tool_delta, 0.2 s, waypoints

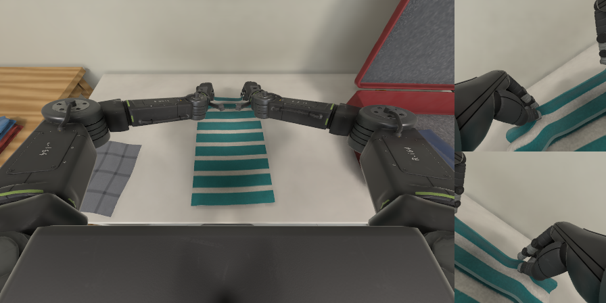R 74 484 558, -19 86 47, -3 -48 88, 1, tips 14 28 105, 23 42 105, 3 43 106, -11 39 102, -24 40 92. L -66 485 553, 15 87 47, 3 48 -88, 0, tips 13 -31 105, 16 -45 106, 3 -43 106, -10 -38 103, -23 -40 92. Base. Head 0 60. Camera 1284, 0 87 50, 100 0 0

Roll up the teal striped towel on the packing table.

R502490492489500498499t501523491i494488495m501494496r500500500l500501500 L501509492511500502499t502477490i500514494m500507496r500500500l500500500 E500500
